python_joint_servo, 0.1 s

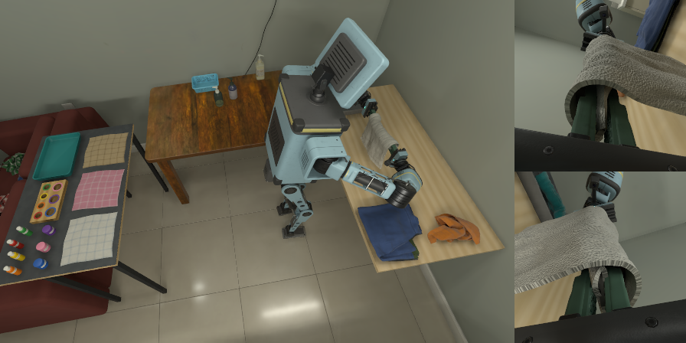R joints 92 38 -118 84 30 53 137, 477 -58 1023, 0 100 3, 7 -3 100, 9. L joints 91 46 -117 82 23 60 142, 474 134 1020, 1 -100 3, -8 -3 -100, 9. Torso joints 506. Base. Camera -348 -890 2207, 5 55 -83, 99 -15 -4
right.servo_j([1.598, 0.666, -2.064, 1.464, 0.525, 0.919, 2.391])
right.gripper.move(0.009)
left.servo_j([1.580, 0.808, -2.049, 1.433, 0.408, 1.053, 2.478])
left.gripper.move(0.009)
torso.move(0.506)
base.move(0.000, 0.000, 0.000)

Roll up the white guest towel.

right.servo_j([1.598, 0.666, -2.064, 1.464, 0.525, 0.921, 2.392])
right.gripper.move(0.005)
left.servo_j([1.580, 0.807, -2.050, 1.431, 0.408, 1.056, 2.482])
left.gripper.move(0.005)
